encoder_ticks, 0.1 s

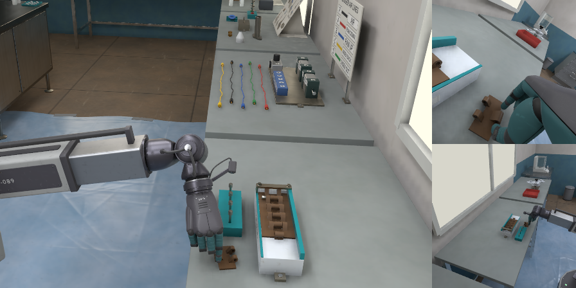R joints 62 101 146 -35 -85 80, 279 -651 905, 10 -13 -99, -78 -63 0, 14, tips 15 25 122, 15 70 123, 6 36 87, -9 31 78, -18 32 70. Torso joints 479. Base. Camera -461 -1048 1583, 78 44 -44, 50 -86 4
2755,3196,146,1653,1083,2963,14,15,25,122,15,70,123,6,36,87,-9,31,78,-18,32,70,479,0,0,2048

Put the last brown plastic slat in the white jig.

2755,3191,144,1653,1087,2967,7,15,30,122,15,66,123,6,36,86,-9,31,78,-18,32,70,479,0,0,2048
